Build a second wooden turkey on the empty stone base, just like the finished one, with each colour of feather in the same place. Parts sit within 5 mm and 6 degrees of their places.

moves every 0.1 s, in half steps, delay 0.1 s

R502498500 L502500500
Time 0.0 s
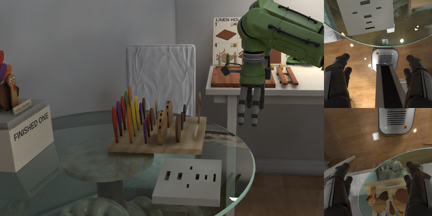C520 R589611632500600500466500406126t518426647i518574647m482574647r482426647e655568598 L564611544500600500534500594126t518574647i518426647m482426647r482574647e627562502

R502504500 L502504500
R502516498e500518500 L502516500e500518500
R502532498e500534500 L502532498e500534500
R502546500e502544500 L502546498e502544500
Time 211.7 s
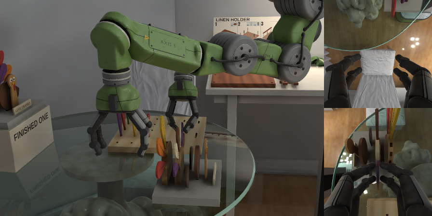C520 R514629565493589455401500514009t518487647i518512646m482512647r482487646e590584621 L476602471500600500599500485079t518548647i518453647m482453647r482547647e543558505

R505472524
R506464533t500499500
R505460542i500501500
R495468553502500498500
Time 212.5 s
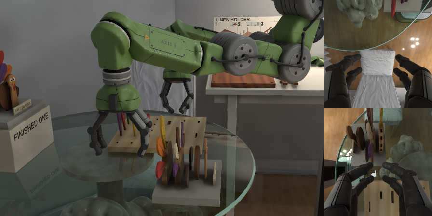C520 R509619585495591460401501515020t518482647i518518647m482518647r482482647e588578624 L476602471500600501599500485079t518548647i518453647m482453647r482547647e543558505

R455490599524500495500
R455492599526500495500
R455494599527500494500
R455494599527498494500
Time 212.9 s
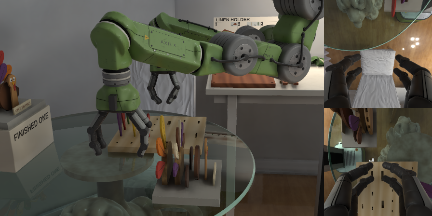C520 R500618604498596473401502514020t518482647i518518647m482518647r482482647e577573626 L476602471500600500599500485079t518548647i518453647m482453647r482547647e543558505

R454494597526498497500
R454494597526500497500
R455494599527500494500
R455494599527500494500
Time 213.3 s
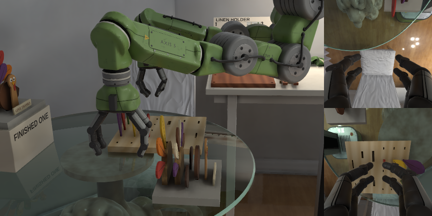C520 R489617628503600493401504514020t518482647i518518647m482518647r482482647e565568629 L476602471500600500599500485079t518548647i518453647m482453647r482547647e544558505

R452496597526498497500
R452496597526498497500
R454496597526500497500
R455498599528500496500
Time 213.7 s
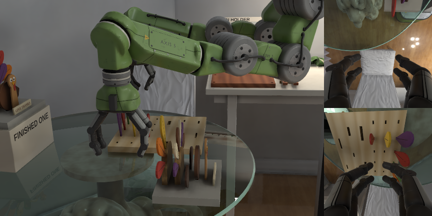C520 R480616646508599509401506514020t518482647i518518647m482518647r482482647e552565633 L476602471500600500599500485079t518548647i518453647m482453647r482547647e544558505

R454500597526498497500
R454502593524498497500
R457504586520498497500
R465510571512498500500
